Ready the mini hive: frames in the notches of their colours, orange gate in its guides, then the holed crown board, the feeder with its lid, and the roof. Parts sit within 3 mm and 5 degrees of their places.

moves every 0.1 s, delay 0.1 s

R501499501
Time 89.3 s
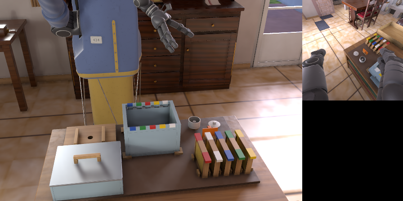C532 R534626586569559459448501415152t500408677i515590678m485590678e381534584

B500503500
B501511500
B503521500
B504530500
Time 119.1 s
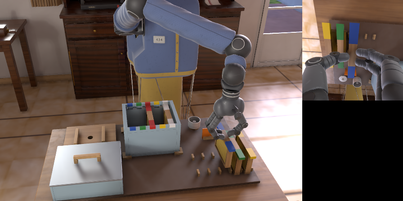C532 R570681482500600500401500487015t500480658i515518660m485518660e489574558

R480455508
R473459511
R467465514
R463471515
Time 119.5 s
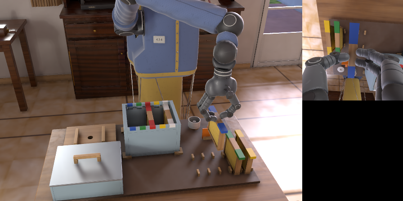C532 R559662486501600499401501487015t500480658i515518660m485518660e480562563

R460477516
R457482517
R455487517
R455490518
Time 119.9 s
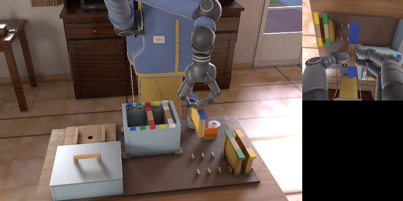C532 R541653493501600499401501487015t500480658i515518660m485518660e461553568

R454494518
R455495518
R455497518e459496512
R454497518
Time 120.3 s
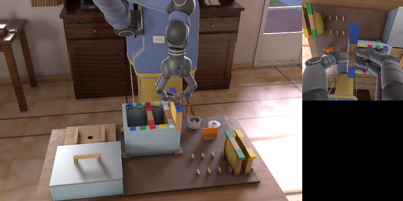C532 R520651501501600499401501487015t500480658i515518660m485518660e439549573

R454497519
R454497519
R454499518
R455500517e461502517
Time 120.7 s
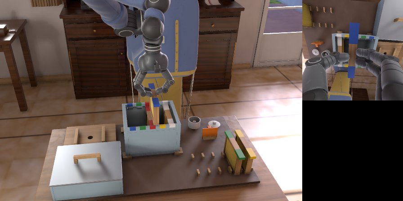C532 R499651509501600499401501487015t500480658i515518660m485518660e418548581

R458500517e465502517
R464501515e469504514
R474503511
R484505507
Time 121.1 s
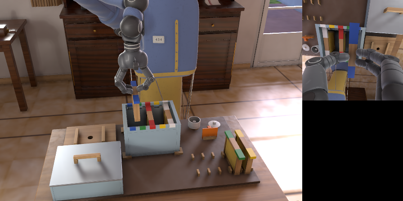C532 R481652516501600500401501487015t500480658i515518660m485518660e401549590

R493503504
hold
hold
hold
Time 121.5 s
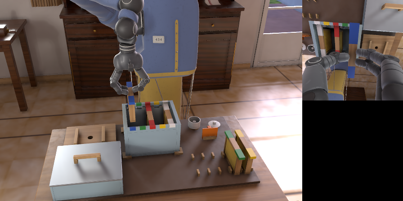C532 R478654517501600500401501487015t500480658i515518660m485518660e397550591

R500507501
R500518502500500501500
R501531502501500501500
R501539501502501501500e501519484
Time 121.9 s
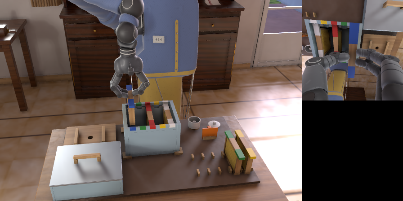C532 R478659517500600500401500487015t500480658i515518660m485518660e397552590

R501539501t500504498i500497499m500498500e501518485
R501533501501500500500
R501524502
R500517501500500500500
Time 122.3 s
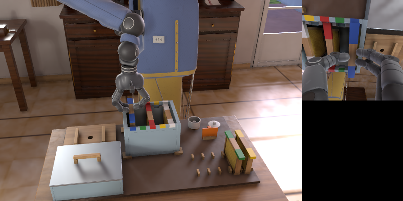C532 R478676517499600503401499487015t500481658i515518660m485518660e398559583

R501508500
R501502499
R501501500499500500500
R501502501498500500500
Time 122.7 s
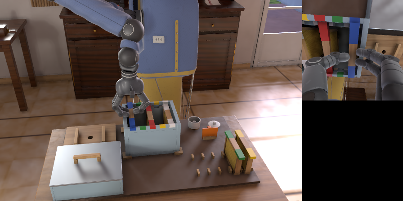C532 R478680517499600503401499487015t500481658i515518660m485518660e397562581

R501501501497500499500
R501500502497500499500
hold
hold
